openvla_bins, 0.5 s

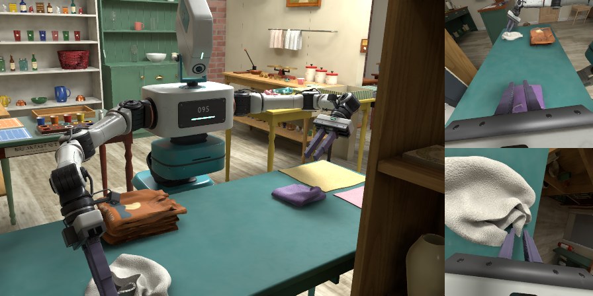R -230 300 832, 40 89 -21, 45 -39 -80, 21. L 300 23 1373, -60 70 -38, -69 -22 69, 24. Base. Camera 1350, 2 -96 -29

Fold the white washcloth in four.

129 135 129 128 128 128 29 128 128 128 128 128 128 49 128 128 128
